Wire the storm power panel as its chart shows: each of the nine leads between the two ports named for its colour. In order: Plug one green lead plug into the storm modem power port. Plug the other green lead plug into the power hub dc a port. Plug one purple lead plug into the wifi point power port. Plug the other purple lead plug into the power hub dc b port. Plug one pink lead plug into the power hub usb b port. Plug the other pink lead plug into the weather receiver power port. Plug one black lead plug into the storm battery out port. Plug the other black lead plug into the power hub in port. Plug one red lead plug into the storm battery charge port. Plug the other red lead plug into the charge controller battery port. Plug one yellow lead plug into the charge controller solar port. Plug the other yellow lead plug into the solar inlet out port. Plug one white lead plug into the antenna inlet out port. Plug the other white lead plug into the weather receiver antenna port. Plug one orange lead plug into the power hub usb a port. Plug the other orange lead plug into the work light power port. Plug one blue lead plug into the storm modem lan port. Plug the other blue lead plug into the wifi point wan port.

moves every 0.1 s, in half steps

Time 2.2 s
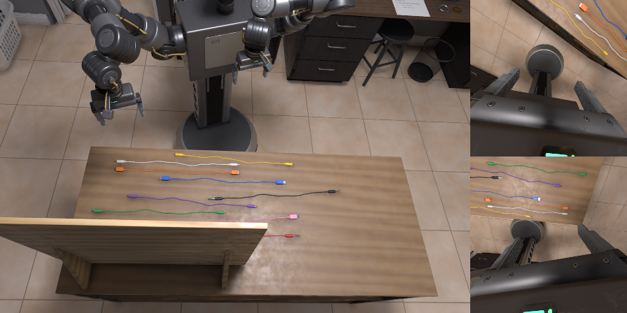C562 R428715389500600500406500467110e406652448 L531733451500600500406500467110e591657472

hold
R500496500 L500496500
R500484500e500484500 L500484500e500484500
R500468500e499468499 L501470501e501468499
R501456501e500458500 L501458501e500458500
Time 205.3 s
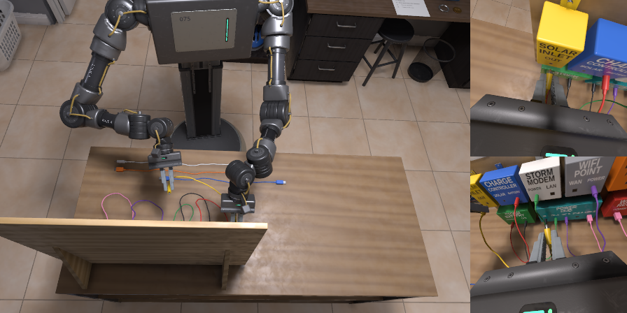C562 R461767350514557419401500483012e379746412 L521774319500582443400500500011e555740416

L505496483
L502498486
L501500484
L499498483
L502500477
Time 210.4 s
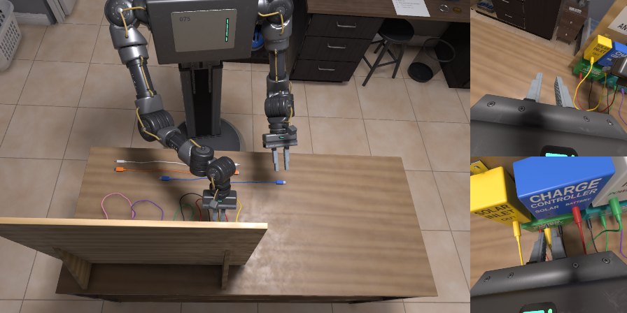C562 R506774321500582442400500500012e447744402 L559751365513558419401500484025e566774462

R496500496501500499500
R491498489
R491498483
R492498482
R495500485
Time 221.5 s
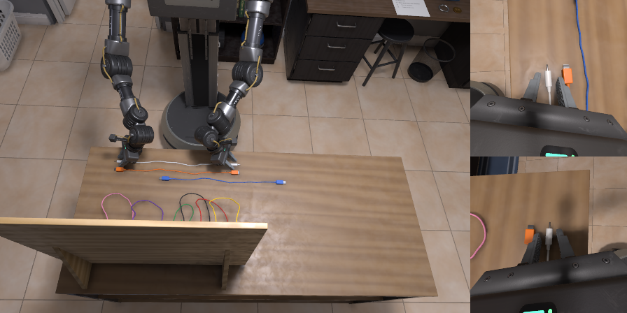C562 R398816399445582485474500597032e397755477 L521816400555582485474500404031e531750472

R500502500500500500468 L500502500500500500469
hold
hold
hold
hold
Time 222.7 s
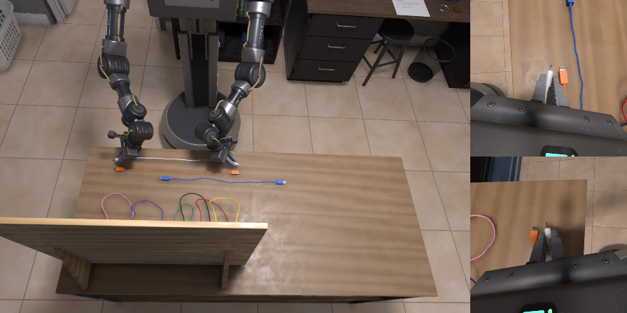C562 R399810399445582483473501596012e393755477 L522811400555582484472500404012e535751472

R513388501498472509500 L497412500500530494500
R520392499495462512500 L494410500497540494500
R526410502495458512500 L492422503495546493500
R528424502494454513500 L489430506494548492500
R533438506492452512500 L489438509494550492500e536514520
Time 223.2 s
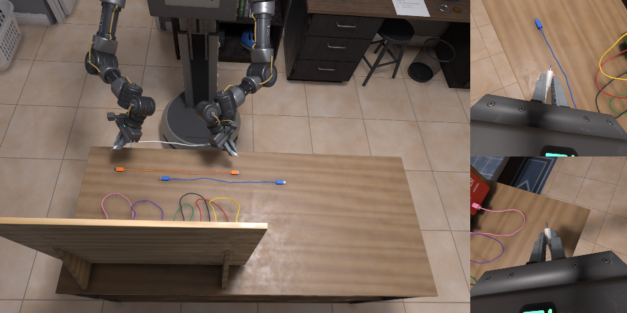C562 R405781399448575459440501580012e382752478 L519787400549578460437499422012e547754476

R534444507491452510500e471504517 L489440509491550492500e534516523
R536450511491452510500e473506518 L489442512490548493500e538516524
R540452515490450508500e471506520 L491442516490548493500
R545450519490450508500e471506523 L491440519490548493500
R546450523489452506500e479510526 L493438523487548494500
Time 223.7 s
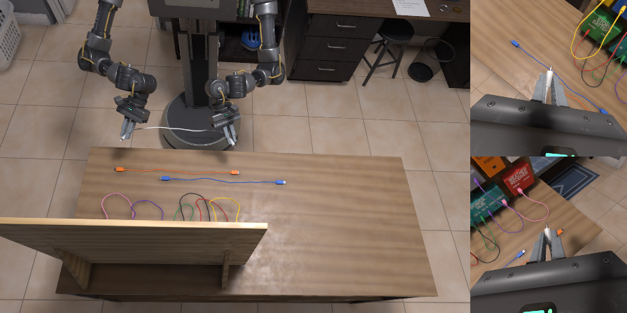C562 R415767403467566433410500544012e374753484 L517771404529570435409499458012e557759483

R548450528487452505500 L493438526486546495500
R552446532489452503500 L496434529484544496500
R548450533490460502500 L497438530484536496500
R542456531492468500500 L497444527486530498500
R529468521494478500500 L499458518490520499500
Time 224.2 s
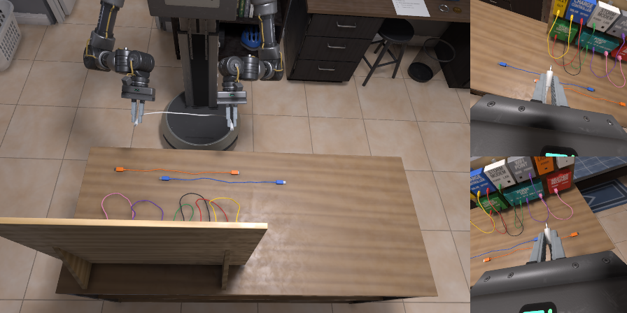C562 R427755411493559420400500509012e376761493 L515756411506561421400500492012e557767496

R518480513497486500500 L501474511493510499500
R507490504 L502488504496504499500
R503498500500498500500
hold
hold
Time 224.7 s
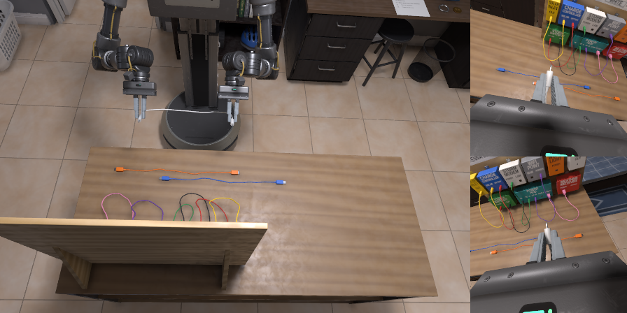C562 R431751413500558418400500499012e380765496 L516751413500557418400500500012e554769499

hold
hold
L497500500
hold
hold
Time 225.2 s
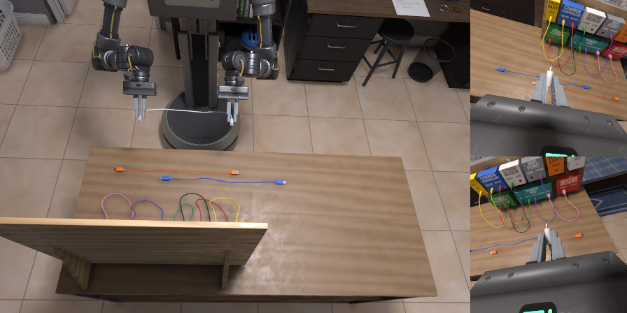C562 R430751413500558418400500500012e380765496 L515751413500557418400500500012e555769499

hold
B502500497
B508500488
B516500476
R496502496 L497502494 B524499463
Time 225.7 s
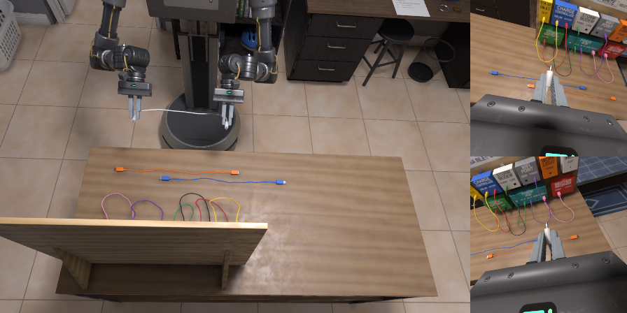C562 R423750411496557418400500505012e378765495 L508750407496557418400500505012e552769493

B532499451
L494502495 B538498443
B543497434
R497502500 B546497430
B549497427
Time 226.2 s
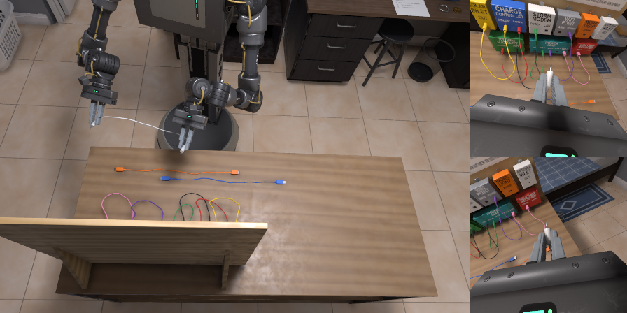C562 R386751405477557422404500528012e364765498 L467751380476557421404500529012e533769455

R497500500 B551497425
L497500500 B549497426
B546497430
B543497435
B538498444
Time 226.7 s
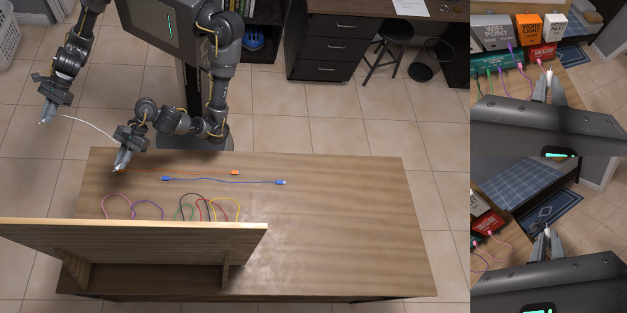C562 R344751408457558431415500553012e348765504 L415751362456557431415500553012e498769416

B531498454
B524499464
R504498501 L504498501 B517499476
L506498503 B508499488
R504496501 L507498501
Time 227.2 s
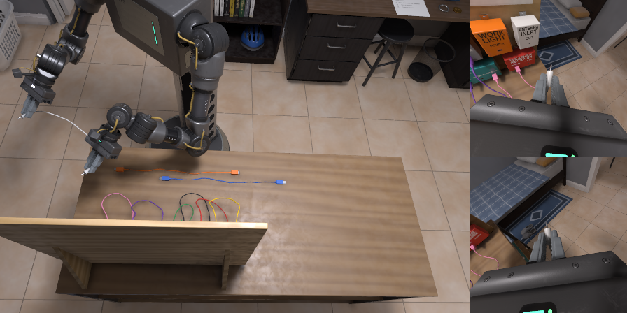C562 R329751411450558435421500561012e341765508 L396751359450557435421500561012e480769403

hold
hold
hold
hold
hold
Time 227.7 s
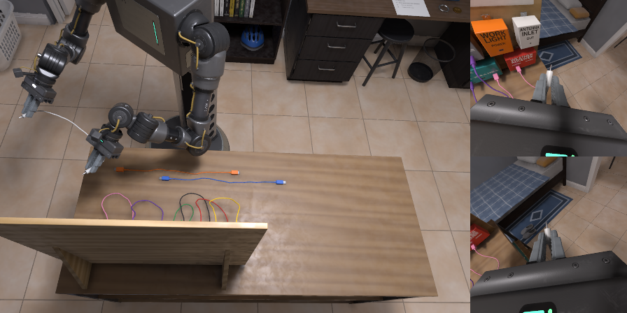C562 R329751412450558435421500561012e341765508 L396751359450557435421500561012e480769403

hold
hold
hold
R503506494 L494516489501494499500
R508510488500498500500 L489536476504488496500
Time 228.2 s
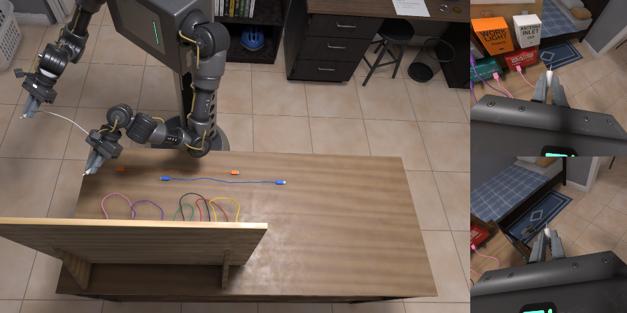C562 R330751411450557435421500561012e340764508 L396753358452558434419500559012e481768400

R515516481500496500500 L481562458510480492500
R521524474500496500500 L472584445515472492500
R521528471500496500500 L467594438515464492500
R523528469500494500500 L465596441518462492500
R526528472501494499500 L468594443520464493500
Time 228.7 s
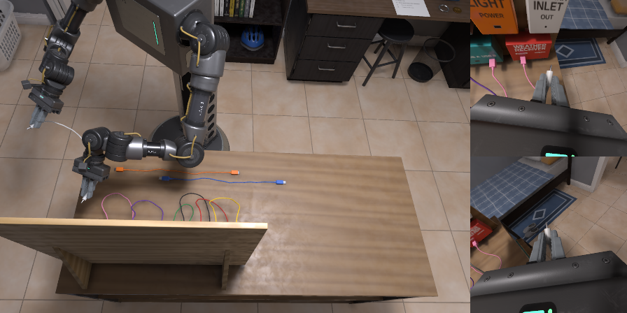C562 R336758404452557433419499558012e332758505 L388776343477570432405500532012e477754383

R524526473500494500500 L469592448518466495500
R526526475500494500500 L475586447517468496500
R517522475500494500500 L482578451515472498500
R520524478 L490568458513478501500
R516516482 L495554463510484501500
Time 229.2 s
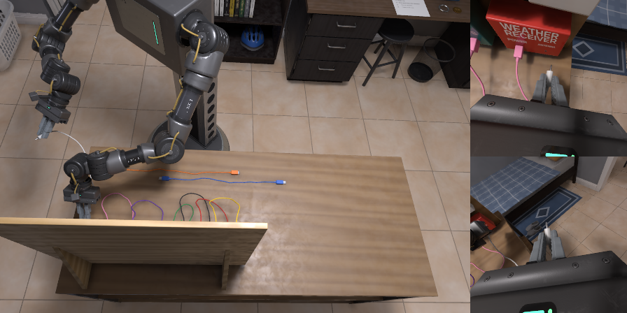C562 R341764397455557432416499555012e326750499 L384797329497579439400500506012e460748383

R513512485500498500500 L500542470507488501500
R511510488500496500500 L502532477507492501500
R507508493 L502524486504496501500
R504506496 L501516490
R503504497 L503508494
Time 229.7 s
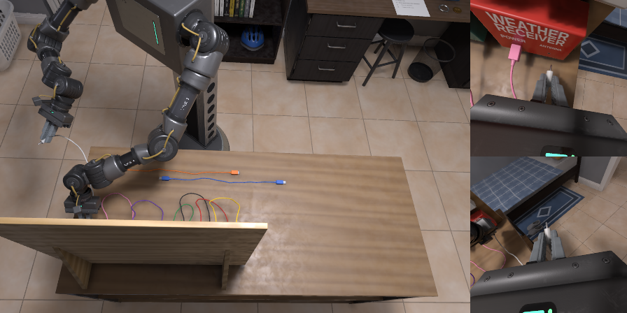C562 R343767395456557431415500553012e325747496 L384804324500581442400500501012e455745384

L501504496
R503500500
L499500501500498500500
hold
hold
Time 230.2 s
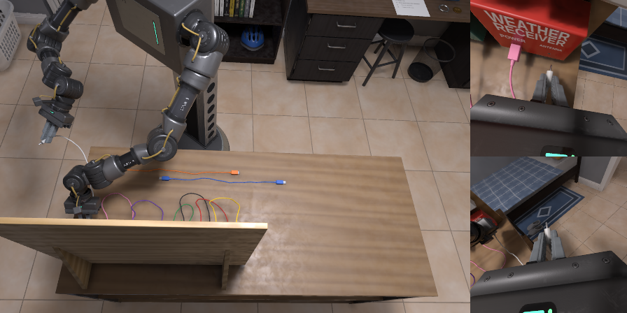C562 R344767394456557431415500553012e325747496 L384805323500581442400500500012e454745384

L505500494
L509500487503500500500
L512500481
L509500481
L504500484
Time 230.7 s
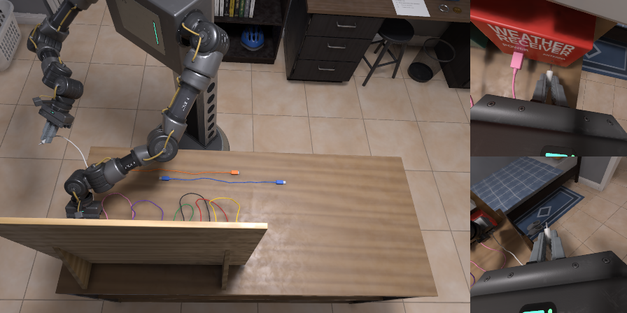C562 R344767394456557431415500553012e325747496 L386805320500582443400500500012e455744383

L501498484
L501498482
L500498479
L500500476
L500500473
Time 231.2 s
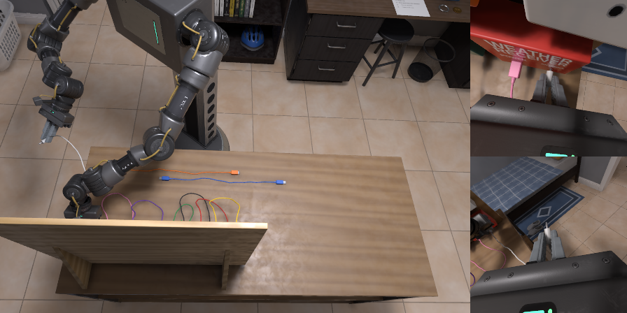C562 R344767395456557431415500553012e325747496 L386805315500583444400500500012e452741382

L500500476
L500500476
L501500482
hold
hold
hold
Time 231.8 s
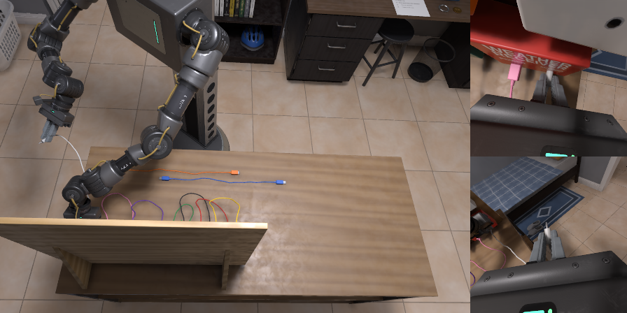C562 R344766395456557431416500553012e325747496 L386805314500583444400500500012e450740382

R500502494 L501500490
L501500499
R500502497 L500500503
L500500506
R500498503
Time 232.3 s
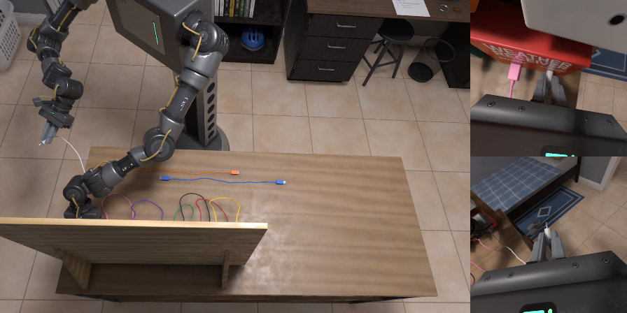C562 R344767394456557431415499553012e325747495 L386805314500582443400500500012e452741382

hold
hold
hold
L503498506501500499514
hold
hold
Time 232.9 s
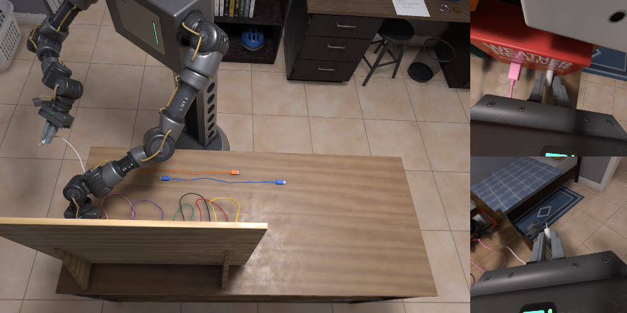C562 R344767394456557431415500553012e325747496 L386805315500582443400500500025e452741382

hold
L500500500
hold
L500494506497502500500e508500494
L502480515497506500500
